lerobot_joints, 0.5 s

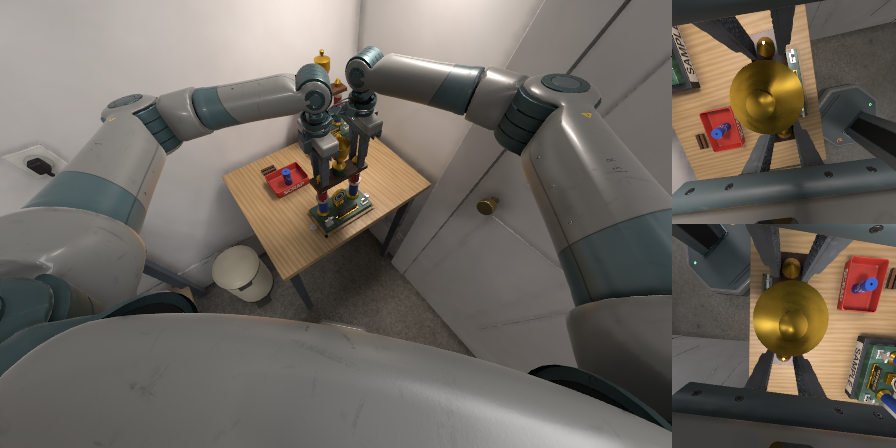R joints 87 6 -94 73 88 -85 -65, 666 41 217, 0 0 -100, 75 66 0, 34. L joints 76 33 -79 108 79 -97 25, 570 136 218, 0 0 -100, -74 -67 0, 34. Torso joints 820. Base. Camera 124 13 728, 50 9 -86, 17 -99 0
{"right_j1.pos": 86.8, "right_j2.pos": 6.4, "right_j3.pos": -93.8, "right_j4.pos": 73.1, "right_j5.pos": 88.1, "right_j6.pos": -85.2, "right_j7.pos": -64.7, "right_grip.pos": 27, "left_j1.pos": 75.5, "left_j2.pos": 33.1, "left_j3.pos": -78.8, "left_j4.pos": 108.0, "left_j5.pos": 79.2, "left_j6.pos": -96.6, "left_j7.pos": 25.0, "left_grip.pos": 27, "t1.pos": 819.6, "forward.pos": 0.0, "left.pos": 0.0, "turn_left.pos": 0.0}

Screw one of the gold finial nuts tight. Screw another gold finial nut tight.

{"right_j1.pos": 86.6, "right_j2.pos": 6.6, "right_j3.pos": -93.7, "right_j4.pos": 73.1, "right_j5.pos": 88.0, "right_j6.pos": -85.0, "right_j7.pos": -123.2, "right_grip.pos": 0, "left_j1.pos": 72.6, "left_j2.pos": 32.6, "left_j3.pos": -75.1, "left_j4.pos": 107.9, "left_j5.pos": 77.4, "left_j6.pos": -99.2, "left_j7.pos": 82.6, "left_grip.pos": 0, "t1.pos": 821.5, "forward.pos": 0.0, "left.pos": -0.1, "turn_left.pos": 0.0}
